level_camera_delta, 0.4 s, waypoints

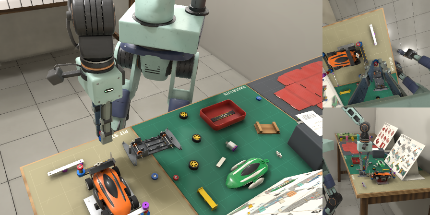R -105 477 473, 0 100 -1, -53 0 85, 18. Base. Camera 576, 4 64 77, 100 -6 0

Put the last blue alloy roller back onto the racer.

R524497465500500500482 B500500500
